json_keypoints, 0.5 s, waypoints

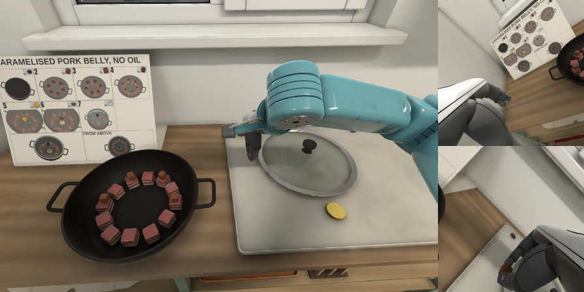R 492 -250 118, 0 0 -100, 93 -36 0, 4, tips 15 33 124, 16 59 125, 6 44 63. L 410 330 264, 0 1 -100, -100 0 0, 96, tips 15 12 123, 21 -106 124, 4 -106 125. Base. Head -26 42. Camera 218 -36 437, 67 -32 -66, -43 -90 0
{"right": {"points": [491.6, -249.1, 238.1, 480.5, -245.4, 118.1, 502.6, -253.8, 118.1], "thumb": [14.8, 33.0, 123.9], "index": [15.7, 59.0, 125.0], "middle": [6.1, 44.1, 63.1]}, "left": {"points": [410.0, 329.6, 384.0, 351.9, 330.2, 264.1, 467.9, 330.3, 264.0], "thumb": [15.2, 12.0, 123.1], "index": [21.2, -105.7, 124.2], "middle": [4.1, -106.2, 125.3]}, "base": [0.0, 0.0, 0.000], "head": [-0.447, 0.725]}

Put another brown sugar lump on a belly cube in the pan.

{"right": {"points": [490.1, -46.4, 237.1, 480.5, -48.7, 117.1, 499.9, -43.9, 117.2], "thumb": [15.5, 42.7, 121.2], "index": [16.7, 50.3, 122.1], "middle": [6.0, 44.1, 63.0]}, "left": {"points": [410.2, 329.7, 383.8, 352.2, 330.2, 263.9, 468.2, 330.3, 263.8]}, "head": [-0.444, 0.726]}
